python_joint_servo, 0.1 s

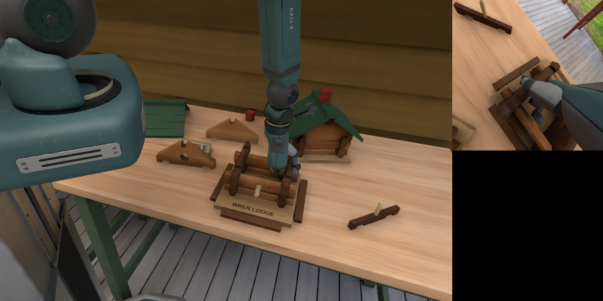R joints -13 60 107 13 131, 505 120 885, 28 53 -80, -37 -71 -60, 0, tips 60 85 76, 22 53 78, 6 34 82. Torso joints 834. Base. Camera 132 -428 1375, 30 76 -57, 93 -35 2
arm.servo_j([-0.229, 1.042, 1.874, 0.226, 2.283])
arm.gripper.move(0.000)
arm.move_thumb(0.060, 0.085, 0.076)
arm.move_index(0.022, 0.053, 0.078)
arm.move_middle(0.006, 0.034, 0.082)
torso.move(0.834)
base.move(0.000, 0.000, 0.000)

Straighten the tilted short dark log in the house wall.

arm.servo_j([-0.231, 1.043, 1.873, 0.226, 2.283])
arm.move_thumb(0.082, 0.063, 0.090)
